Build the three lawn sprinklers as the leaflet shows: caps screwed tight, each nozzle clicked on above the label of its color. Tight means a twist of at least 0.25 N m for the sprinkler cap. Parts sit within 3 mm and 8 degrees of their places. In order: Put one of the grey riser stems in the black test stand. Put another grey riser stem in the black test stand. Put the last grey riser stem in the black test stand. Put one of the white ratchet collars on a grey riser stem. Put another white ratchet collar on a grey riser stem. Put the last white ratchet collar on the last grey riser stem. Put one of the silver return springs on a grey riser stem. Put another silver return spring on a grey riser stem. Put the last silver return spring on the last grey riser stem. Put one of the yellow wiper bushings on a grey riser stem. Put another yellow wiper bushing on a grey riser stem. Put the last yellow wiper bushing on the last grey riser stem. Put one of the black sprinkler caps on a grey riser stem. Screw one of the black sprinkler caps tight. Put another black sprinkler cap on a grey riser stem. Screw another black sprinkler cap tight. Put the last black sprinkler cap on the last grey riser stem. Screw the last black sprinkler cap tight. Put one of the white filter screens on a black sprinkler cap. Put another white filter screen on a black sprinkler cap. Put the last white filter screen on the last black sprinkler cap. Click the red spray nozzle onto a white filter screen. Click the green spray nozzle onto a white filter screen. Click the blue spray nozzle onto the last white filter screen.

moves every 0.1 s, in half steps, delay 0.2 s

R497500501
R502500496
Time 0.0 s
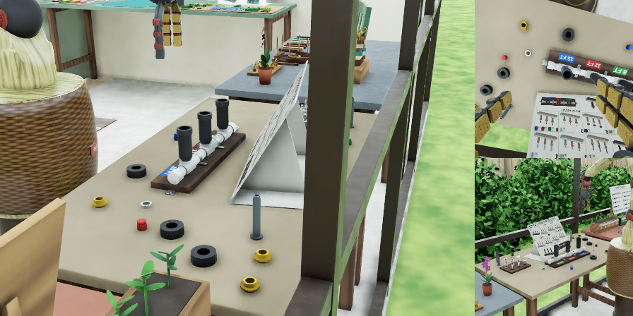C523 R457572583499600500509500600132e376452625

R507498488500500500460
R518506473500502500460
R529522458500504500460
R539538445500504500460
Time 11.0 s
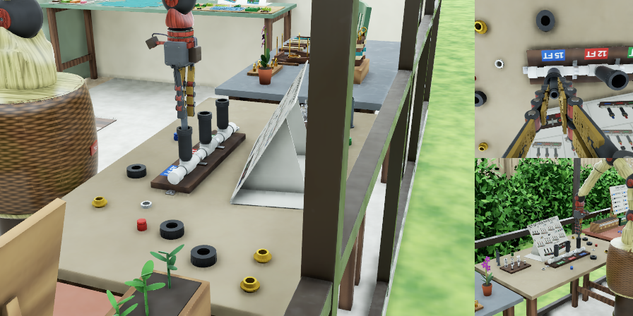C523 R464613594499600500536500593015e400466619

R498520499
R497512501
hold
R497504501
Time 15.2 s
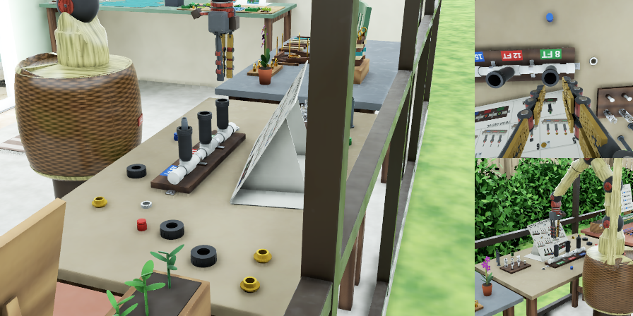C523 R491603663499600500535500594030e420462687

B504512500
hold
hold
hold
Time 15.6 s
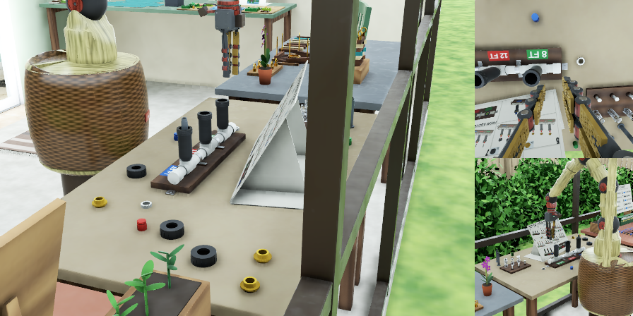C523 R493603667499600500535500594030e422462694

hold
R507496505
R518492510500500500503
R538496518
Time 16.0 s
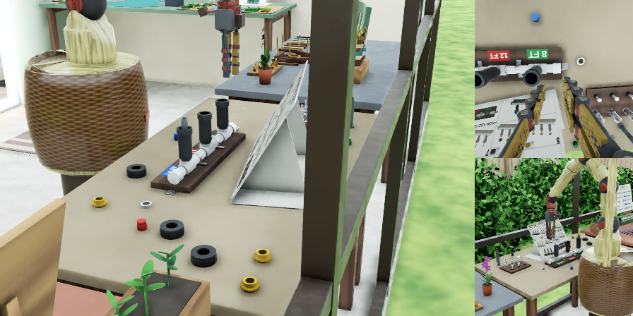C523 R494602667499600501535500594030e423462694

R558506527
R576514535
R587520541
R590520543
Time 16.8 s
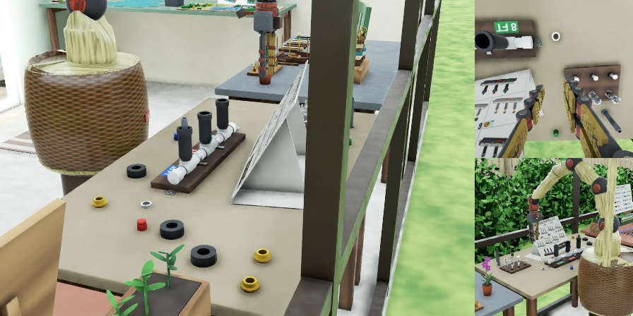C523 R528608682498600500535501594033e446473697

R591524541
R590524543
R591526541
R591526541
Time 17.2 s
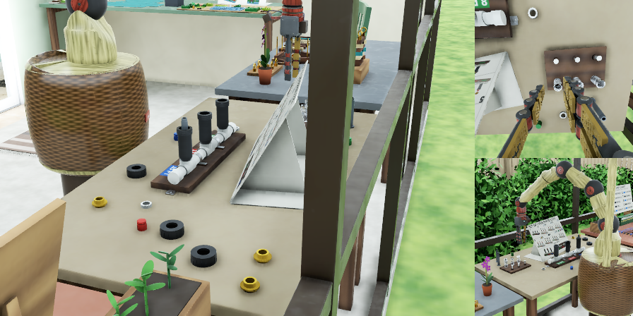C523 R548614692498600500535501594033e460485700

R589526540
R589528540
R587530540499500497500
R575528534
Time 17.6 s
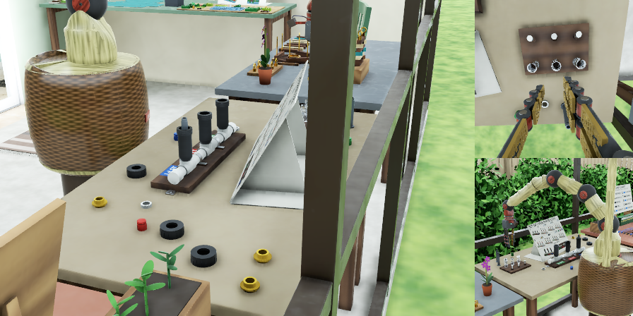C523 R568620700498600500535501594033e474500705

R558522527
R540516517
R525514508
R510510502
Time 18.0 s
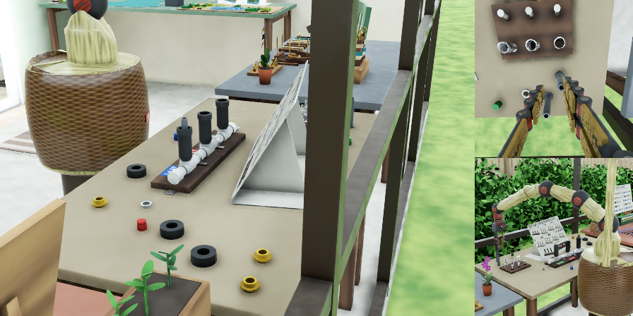C523 R580624706498600499536502593033e483515708

hold
hold
hold
hold
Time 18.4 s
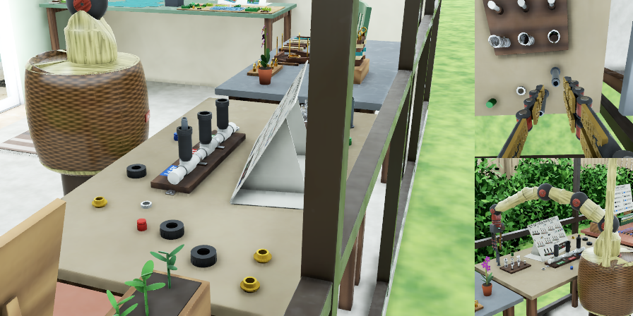C523 R581625706499600499535501593033e484517708

hold
R497510503
R496522505
R494530504
R495532502
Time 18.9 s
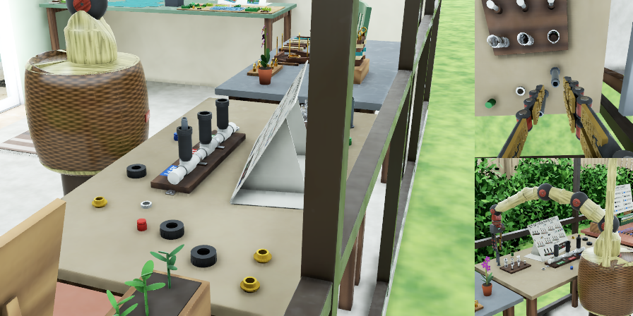C523 R580628707499600499535501593033e484518709

R497530501
R497526501
R498518499
R496514498
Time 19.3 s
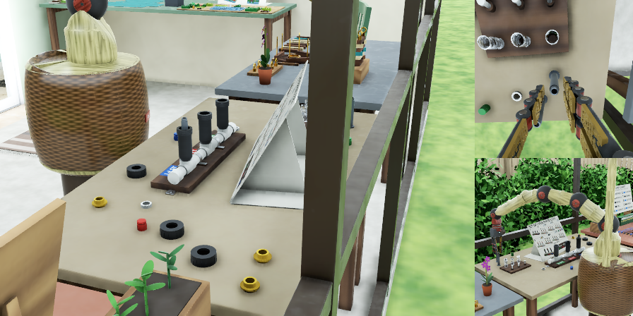C523 R580633707499600499535501593033e485521709

hold
hold
R498500499501500498477
R498500499
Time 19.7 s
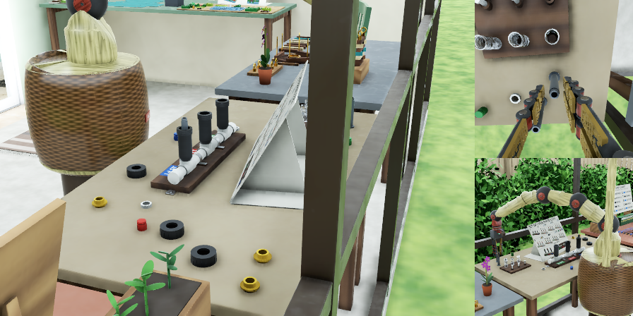C523 R580635707499600499535501593033e485522709

hold
hold
hold
hold
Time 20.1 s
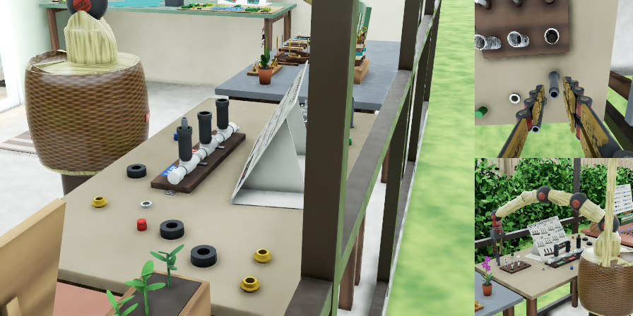C523 R580635707499600500535501593026e485521709

hold
hold
hold
R498500499500500500494
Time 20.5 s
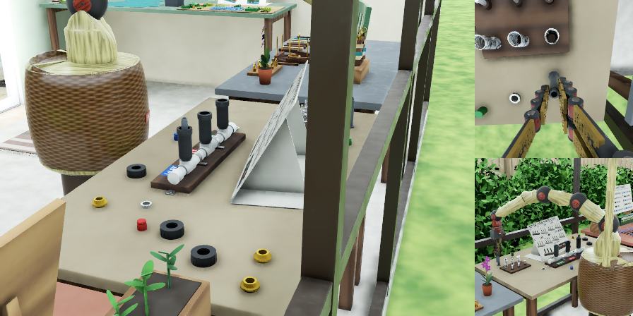C523 R580635707499600500535501593015e485521709

hold
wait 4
R496486498
R494470498
R488450493
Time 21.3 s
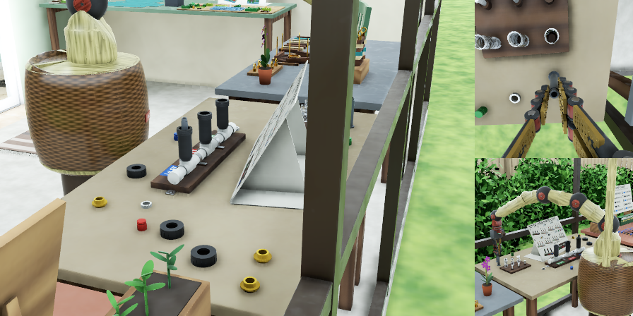C523 R580635707499600500535501593015e485521709

R477438488
R460428476
R442428467
R429434459
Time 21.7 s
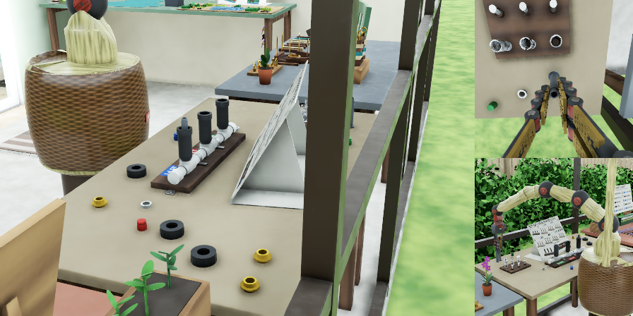C523 R575622705500600499535500594015e480509707

R421444455
R417454454
R416458453
R413464450
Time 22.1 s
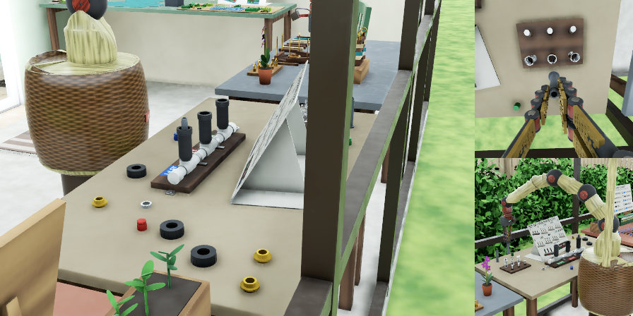C523 R560609696500600500535500594015e467491703

R411468449
R411472449
R411474449
R409478448
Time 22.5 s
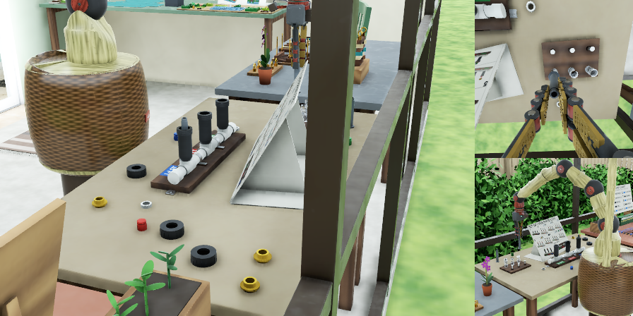C523 R541602685500600500535500594015e452477699

R409482448
R409484448
R409484448
R409486448
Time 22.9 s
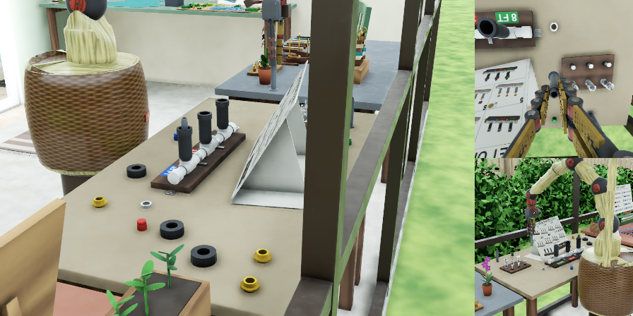C523 R522597674500600500535500594015e438468695

R407490447
R407492447
R411494449
R421498455
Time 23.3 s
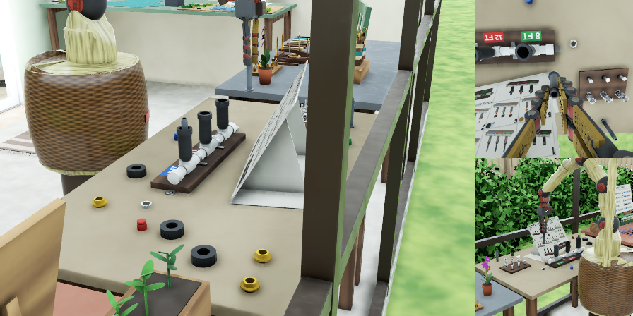C523 R500594662500600501535499593015e424462693

R435502464
R455504474
R472506484
R486506492
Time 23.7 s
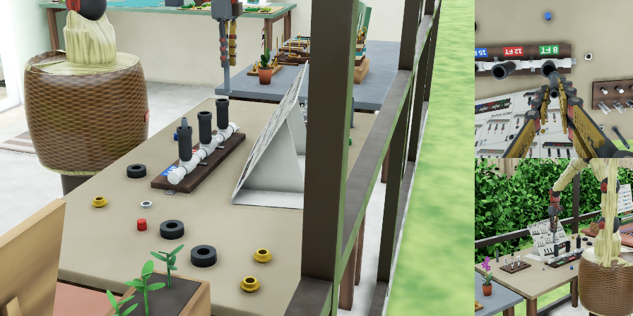C523 R488594655500600500535500593015e416459692

hold
hold
hold
R497510501
R497520501
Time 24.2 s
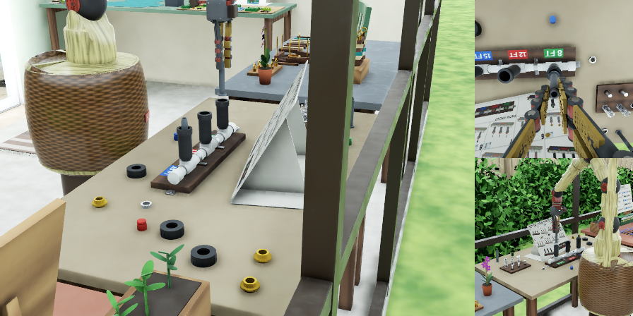C523 R487595654499600500535500594015e416459692

R497522501
R498516499500500500500
R498512499
R498512499
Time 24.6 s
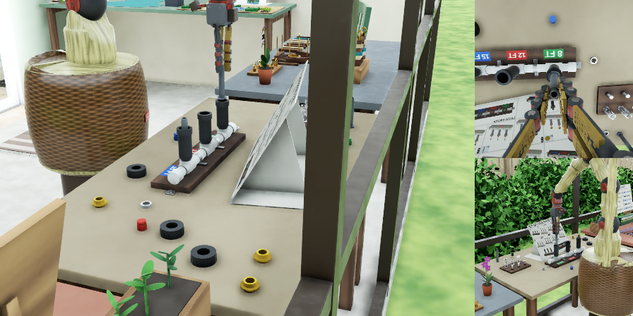C523 R487598654499600500535500594015e418460691

R497518501
R497524501
R499532502
R499540502
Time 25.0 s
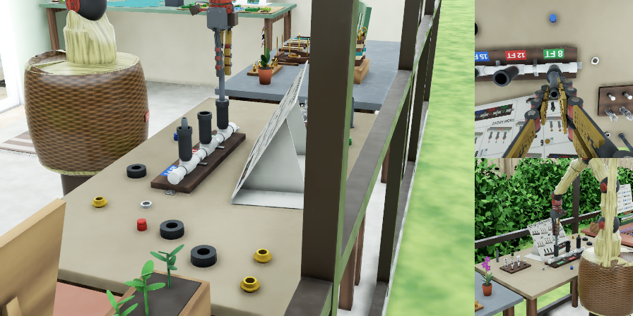C523 R487601654499600500535500594015e420462689

R497544501
R498544499
R498542499
R497538501
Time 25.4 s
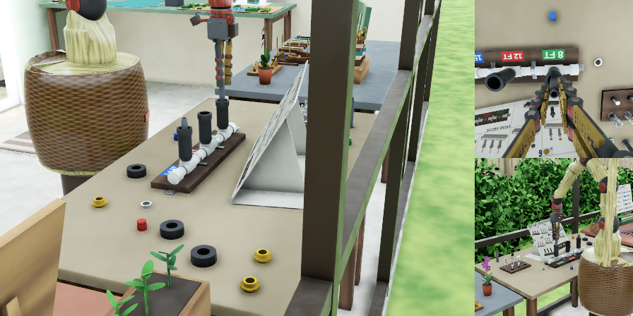C523 R487610655499600500535500594015e425465687

R497530501
R497520501
hold
R497504501
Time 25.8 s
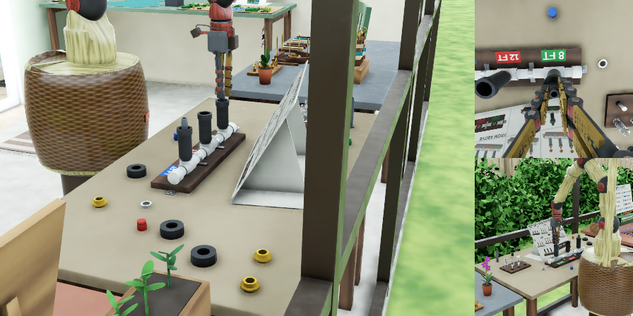C523 R487617655499600500535500594015e428468685

hold
hold
R497504501500500500514
hold
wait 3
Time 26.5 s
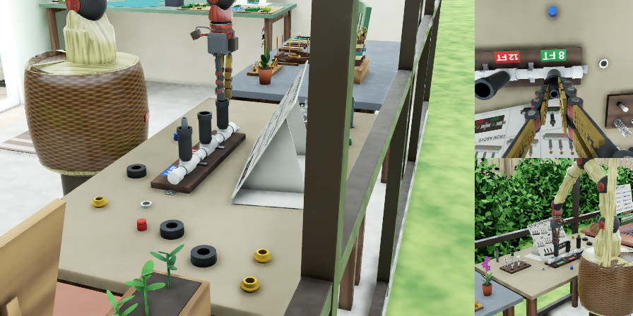C523 R487618655499600500535500594018e428468685

hold
hold
hold
R498492499
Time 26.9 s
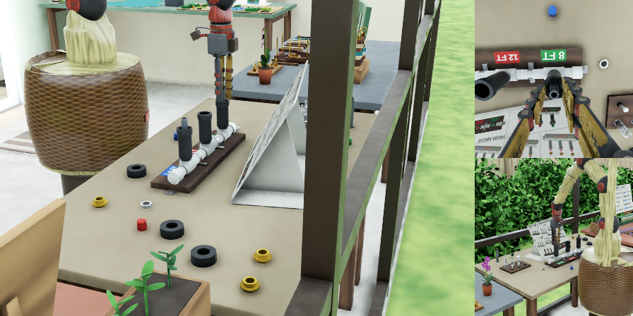C523 R487618655499600500535500594029e428468685

R498480499
R503462503
R510446507
R533448520500500500503
R562464537500498500500
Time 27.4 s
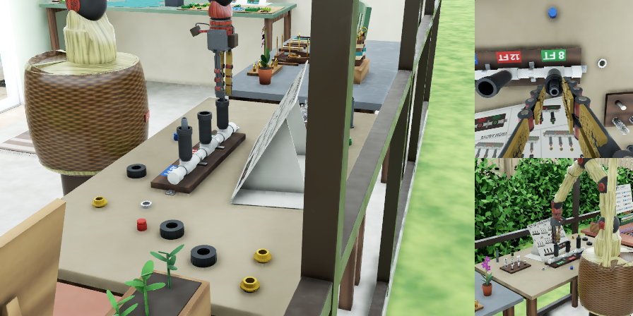C523 R488612655499600500535500594029e425465688

R583484551500496500500
R591496552500494500500
R589506551500494500500
R590510549501494498500
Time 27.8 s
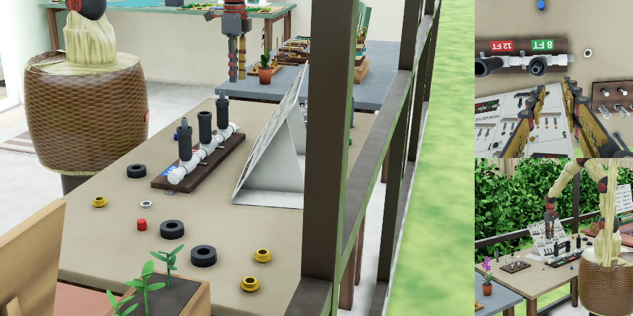C523 R505605664499600499533501594032e432467691

R591514547501492498500
R592516544501492498500
R596518541502492496500
R595518538502492496500
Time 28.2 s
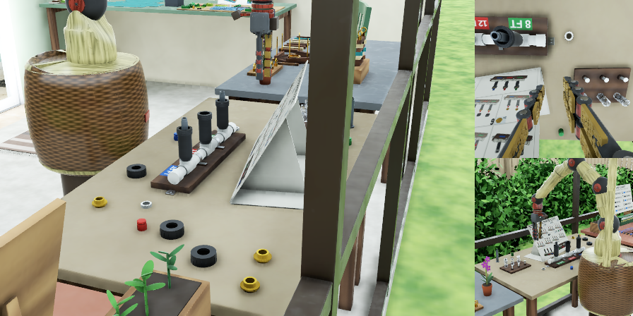C523 R522607673498600499529501596032e445474694

R595520536501490498500
R596522535501490498500
R595524532501492498500
R597524528502492496500
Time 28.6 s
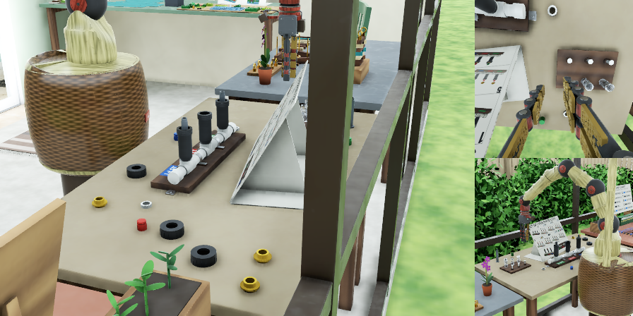C523 R546611683498600499521501598032e460485697

R598524525502490496500
R597526522500492496500
R597528522499492497500
R598530520501492498500
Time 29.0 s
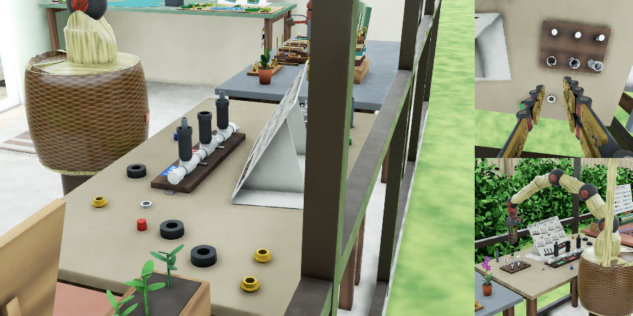C523 R565616688499600500516500599032e474501699

R591530517502492496500
R575528513500494496500
R555522508500494496500
R535518504
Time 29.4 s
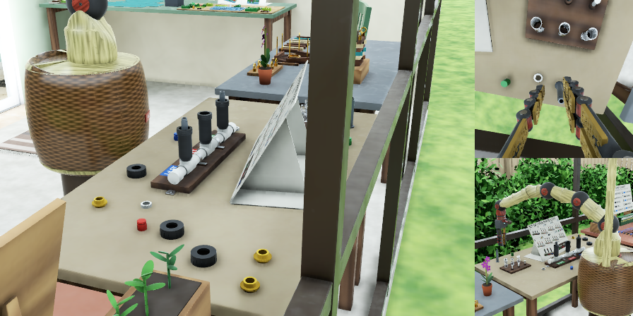C523 R587622692499600500510501599032e487524701

R519512502501496498500
hold
hold
hold
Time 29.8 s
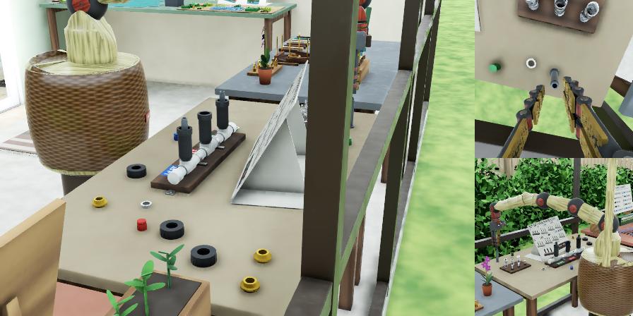C523 R592625693499600500507500600032e490534701

hold
hold
hold
R494500498
